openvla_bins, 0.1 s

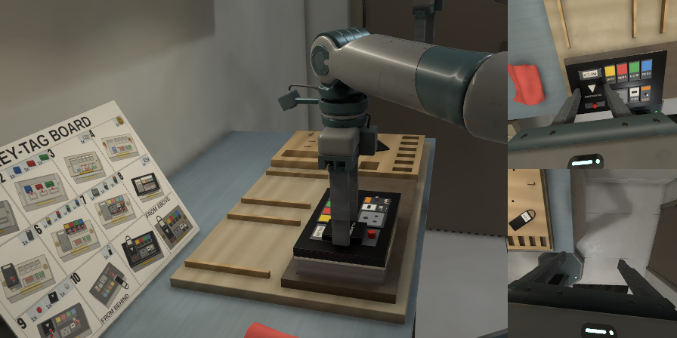R 484 -323 1437, 8 93 36, 46 -35 81, 128. L 141 88 775, 8 93 36, 35 -37 86, 58. Base. Camera 469, -7 -93 -36

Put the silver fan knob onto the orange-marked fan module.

128 128 128 128 128 128 255 128 121 128 128 128 128 116 128 128 128
